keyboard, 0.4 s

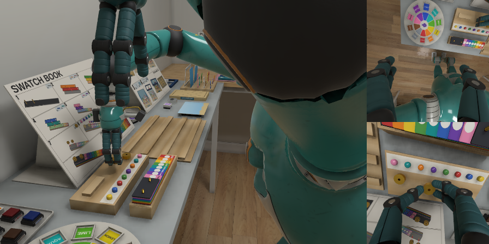R -177 363 683, 0 100 0, 4 0 -100, 15, tips 0 -16 145, 12 16 146, -12 17 146. L -71 85 384, 0 100 0, 10 0 99, 126, tips 0 75 145, 12 -74 147, -12 -74 147. Base. Camera 431, 0 36 93, 100 0 0

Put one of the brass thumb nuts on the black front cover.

R> d9 r6 s14 q1 j1 x15 thumb 0 -1 0 index 0 1 1 middle 0 1 1
